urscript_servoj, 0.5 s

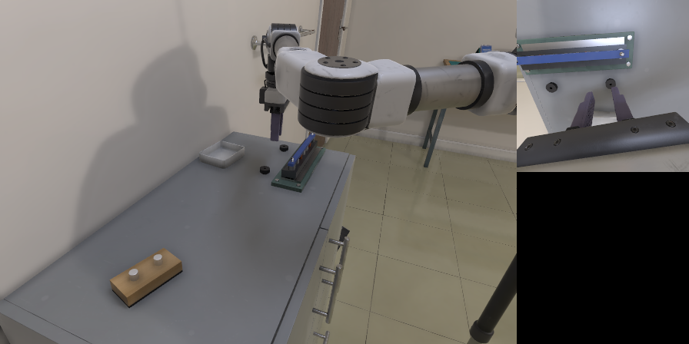R joints -55 86 86 109 92 95 -75, 718 7 112, 0 0 -100, -37 93 0, 31. Torso joints 647. Base. Camera 322 676 419, 49 -73 -48, -82 -57 3
servoj([-0.9584, 1.5085, 1.5055, 1.8944, 1.6127, 1.6536, -1.3065])
rq_move(184)
set_torso([0.647])
set_base([0.000, 0.000, 0.0000])

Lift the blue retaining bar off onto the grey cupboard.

servoj([-0.9037, 1.5273, 1.5131, 1.9928, 1.5831, 1.6471, -0.2595])
set_torso([0.645])
